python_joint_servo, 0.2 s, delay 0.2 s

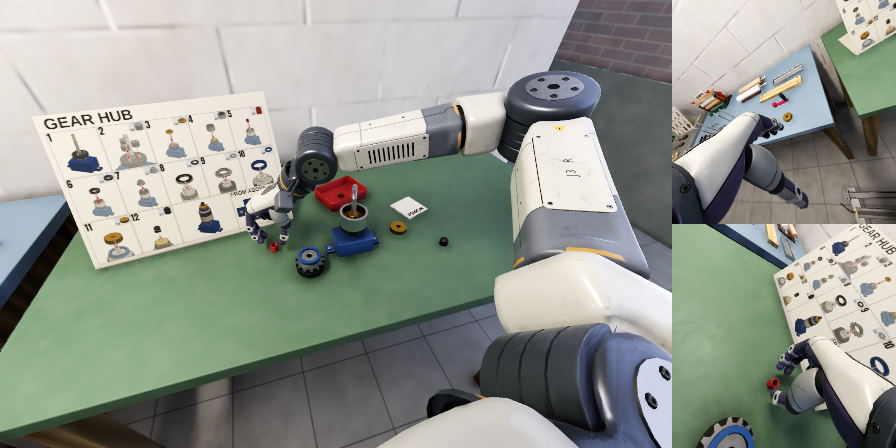R joints 117 55 -121 112 90 -41 18, 541 -183 891, 0 0 -100, 77 64 0, 29, tips 15 25 124, 24 69 125, 7 69 125, -10 40 66, -22 39 60. L joints -50 83 95 110 93 -98 13, 376 500 1089, 0 0 -100, -100 0 0, 96, tips 15 12 123, 21 -106 124, 4 -106 125, -13 -107 122, -28 -104 102. Torso joints 572. Base. Head -36 41. Camera 119 -49 1292, 62 -44 -65, -58 -81 0
right.servo_j([2.036, 0.961, -2.113, 1.956, 1.570, -0.710, 0.312])
right.gripper.move(0.029)
right.move_thumb(0.015, 0.025, 0.124)
right.move_index(0.024, 0.069, 0.125)
right.move_middle(0.007, 0.069, 0.125)
right.move_ring(-0.010, 0.040, 0.066)
right.move_little(-0.022, 0.039, 0.060)
left.servo_j([-0.865, 1.441, 1.667, 1.920, 1.618, -1.719, 0.221])
left.gripper.move(0.096)
left.move_thumb(0.015, 0.012, 0.123)
left.move_index(0.021, -0.106, 0.124)
left.move_middle(0.004, -0.106, 0.125)
left.move_ring(-0.013, -0.107, 0.122)
left.move_little(-0.028, -0.104, 0.102)
torso.move(0.572)
base.move(0.000, 0.000, 0.000)
head.move(-0.620, 0.711)

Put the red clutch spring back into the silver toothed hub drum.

right.servo_j([2.004, 0.963, -2.124, 1.959, 1.526, -0.682, 0.330])
right.gripper.move(0.027)
right.move_thumb(0.015, 0.028, 0.124)
right.move_index(0.024, 0.067, 0.125)
right.move_middle(0.007, 0.067, 0.126)
right.move_little(-0.021, 0.039, 0.059)
